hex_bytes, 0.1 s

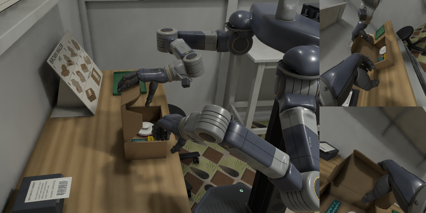R -89 487 845, -56 83 -5, -82 -56 -7, 96, tips 15 -10 124, 21 104 125, 4 105 125, -12 104 121, -28 103 103. L 32 525 637, -26 95 16, 40 26 -88, 34, tips 15 -22 124, 21 -71 125, 4 -71 125, -13 -72 122, -27 -73 109. Base. Camera 678, 0 53 85, 100 0 0

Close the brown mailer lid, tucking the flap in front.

80676E7B48747F7801000800800800800800800800800800800800800800800800800800800800800800A4D800800800800800800800800800800800800800800800800800800
